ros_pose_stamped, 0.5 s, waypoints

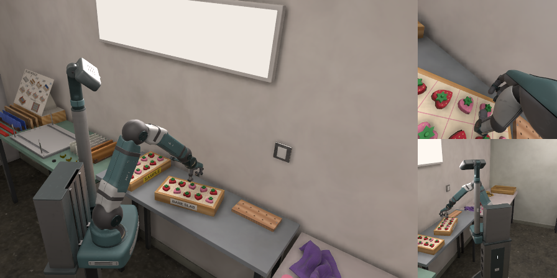R 406 431 117, -1 1 -100, 67 75 0, 24, tips 15 19 108, 17 74 108, 6 44 71. Camera 366 -966 1081, 6 89 -46, 100 -4 6
pose: {position: {x: 0.4064, y: 0.4314, z: 0.1174}, orientation: {x: -0.356, y: -0.934, z: -0.004, w: 0.007}}
gripper: {position: 0.0244}
thumb: {thumb_x: 0.0152, thumb_y: 0.0194, thumb_z: 0.1080}
index: {index_x: 0.0171, index_y: 0.0740, index_z: 0.1079}
middle: {middle_x: 0.0065, middle_y: 0.0436, middle_z: 0.0715}

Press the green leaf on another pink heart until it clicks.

pose: {position: {x: 0.4296, y: 0.3983, z: 0.1678}, orientation: {x: -0.364, y: -0.931, z: 0.003, w: -0.008}}
gripper: {position: 0.0310}
thumb: {thumb_x: 0.0162, thumb_y: 0.0154, thumb_z: 0.1070}
index: {index_x: 0.0159, index_y: 0.0786, index_z: 0.1077}
middle: {middle_x: 0.0057, middle_y: 0.0435, middle_z: 0.0740}
